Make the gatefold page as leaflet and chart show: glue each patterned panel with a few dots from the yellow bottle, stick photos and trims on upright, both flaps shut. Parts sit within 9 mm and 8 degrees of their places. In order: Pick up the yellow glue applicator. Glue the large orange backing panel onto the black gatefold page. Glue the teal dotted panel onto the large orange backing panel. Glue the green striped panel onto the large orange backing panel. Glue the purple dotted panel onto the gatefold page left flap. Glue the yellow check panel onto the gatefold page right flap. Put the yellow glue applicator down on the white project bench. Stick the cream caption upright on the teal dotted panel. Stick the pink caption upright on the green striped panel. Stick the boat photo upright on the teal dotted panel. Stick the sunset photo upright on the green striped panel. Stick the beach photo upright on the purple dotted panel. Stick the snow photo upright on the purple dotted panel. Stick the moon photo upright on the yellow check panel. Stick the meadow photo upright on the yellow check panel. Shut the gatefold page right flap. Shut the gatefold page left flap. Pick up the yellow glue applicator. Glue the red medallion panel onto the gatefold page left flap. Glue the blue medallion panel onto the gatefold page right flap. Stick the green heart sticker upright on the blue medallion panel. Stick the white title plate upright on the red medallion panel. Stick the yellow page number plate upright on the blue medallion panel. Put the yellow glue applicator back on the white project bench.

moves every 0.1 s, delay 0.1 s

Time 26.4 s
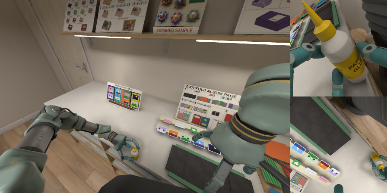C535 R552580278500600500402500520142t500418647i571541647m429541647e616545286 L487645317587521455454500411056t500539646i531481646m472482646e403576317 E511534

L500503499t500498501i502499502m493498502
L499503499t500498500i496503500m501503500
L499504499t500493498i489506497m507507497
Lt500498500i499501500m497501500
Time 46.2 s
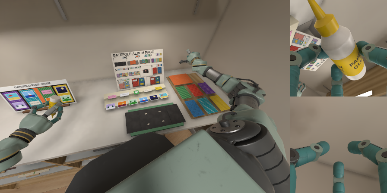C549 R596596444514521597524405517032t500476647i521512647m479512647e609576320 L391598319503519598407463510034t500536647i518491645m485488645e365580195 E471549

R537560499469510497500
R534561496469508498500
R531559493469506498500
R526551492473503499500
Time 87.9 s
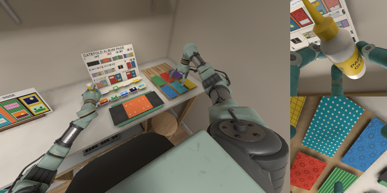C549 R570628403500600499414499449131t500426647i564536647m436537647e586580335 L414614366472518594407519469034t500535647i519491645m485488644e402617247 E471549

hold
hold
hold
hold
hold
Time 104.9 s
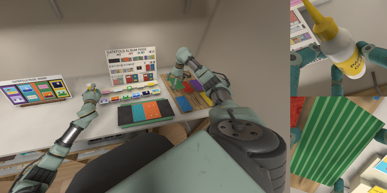C549 R560630398500600500403500476111t500435647i554532647m446532647e588580333 L414614366472518594407519469034t500535647i519491645m485488644e402617247 E471549

R472476469
R461483456500501500500
R452491446
R449496444
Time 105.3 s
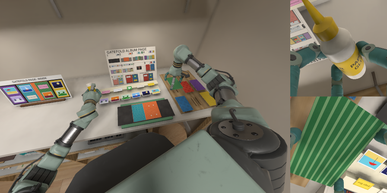C549 R547623385500600501403501477111t500435647i554532647m446532647e593577332 L414614366472518594407519469034t500535647i519491645m485488644e402617247 E471549

R449499443499501501500
R449501444e488505505
R449503444499502500500e481508508
R449505444e474510511
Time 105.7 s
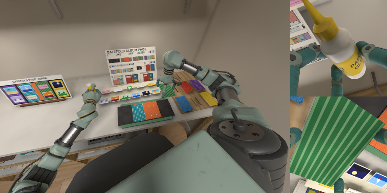C549 R529624365500600501402500478111t500435647i554532647m446532647e591578333 L414615366472518594407519469034t500535647i519491645m485488644e402617247 E471549

R452509447
R457512453
R469517466500501501500
R481519478
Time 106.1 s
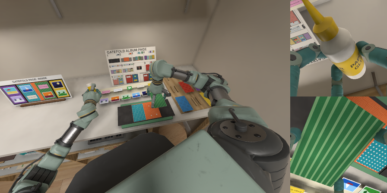C549 R515628349501600500402501479111t500435647i554532647m446532647e581582336 L414615366472518594407519469034t500535647i519491645m485488644e402617247 E471549

R492515489
hold
hold
hold
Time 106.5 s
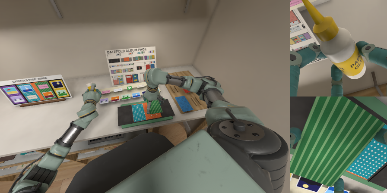C549 R511633345500600500402500480111t500435647i554532647m446532647e580585336 L414614366472518594407519469034t500535647i519491645m485488644e402617247 E471549

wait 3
R500499499
hold
R500499499
hold
hold
R500509498
R500520498e497519492
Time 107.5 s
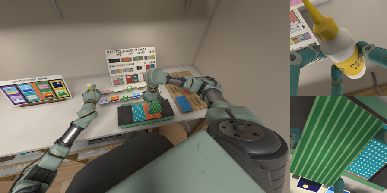C549 R511633346500600500402500480111t500435647i554532647m446532647e580586335 L414614366472518594407519469034t500535647i519491645m485488644e402617247 E471549

R500524497
R500520498
R500515498
R500512499
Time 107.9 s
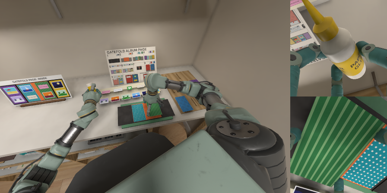C549 R512641345500600500402500480111t500435647i554532647m446532647e580592332 L414615366472518594407519469034t500535647i519491645m485488644e402617247 E471549

R500507498
R499502499500500500500m501499500
Rt500501500i501500500m499500500
Rt500498500i504502500m496502500
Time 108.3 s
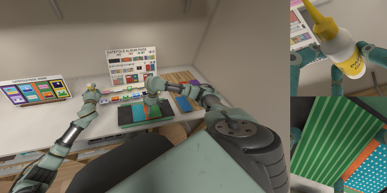C549 R512644345500600500402500480111t500435647i554532647m446532647e580594332 L414615366472518594407519469034t500535647i519491645m485488644e402617247 E471549

Rt500495500i506503500m494503500
Rm494503499
hold
hold
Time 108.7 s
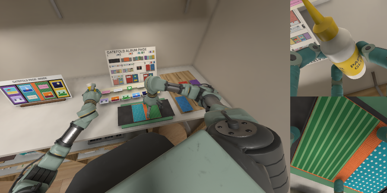C549 R512644345500600500402500480122t500430647i559535647m440535647e580594332 L414615366472518594407519469034t500535647i519491645m485488644e402617247 E471549

hold
R500497499
R500492499m500499500
R500486499
R500477498
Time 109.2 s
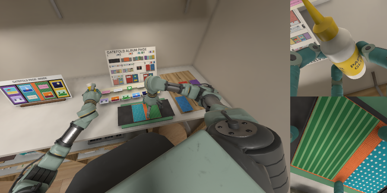C549 R512643345500600500402500480124t500430647i560535647m439535646e580592332 L414615366472518594407519469034t500535647i519491645m485488644e402617247 E471549

R500471498
R500467499
R500468499
R500477499
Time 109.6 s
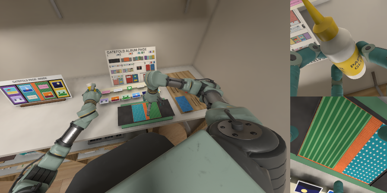C549 R512632345500600500402500480124t500430647i560535647m439535646e580584336 L414615366472518594407519469034t500535647i519491645m485488644e402617247 E471549

hold
hold
hold
R499485498e496494504 L501483498
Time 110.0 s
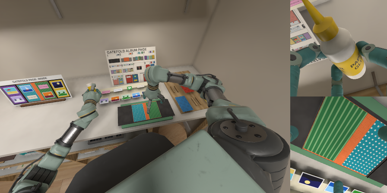C549 R512629345500600500402500480124t500430647i560535647m439535646e580582337 L414615366472518594407519469034t500535647i519491645m485488644e402617247 E471549

R500469499e496482508 L502466498
R501450501e497466512 L507445497498502501500
R504439503500501500500e499457512 L513435495495505502500
R508434509500502500500 L524430492491511505500
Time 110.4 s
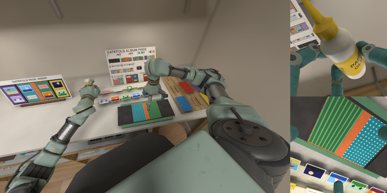C549 R512614346500600500402500480124t500430647i560535647m439535646e580572340 L417599366474520595406518471034t500535647i519491645m485488644e399611252 E471549

R515435515500504500500 L533434489487517508500
R523442525500505500500 L544444486485524510500
R530449532500507500500e517457496 L551455484485530511500
R532458536500508500500e517463493 L556470483488534511500e485465513
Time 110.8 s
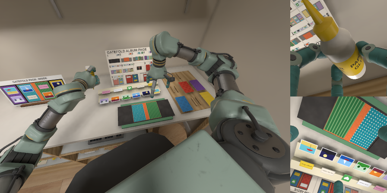C549 R520593355500600500401500486124t500430647i560535647m439535646e585555340 L432578362496534594400503495034t500535647i519491645m485488644e392593262 E471549

R531465535500508500500e514470493 L558482483491536511500e486460511
R525471528e508477495 L560495483496537509500
R517476519500503499500e503480497 L558505483500538508500
R508484509 L558521483505538506500
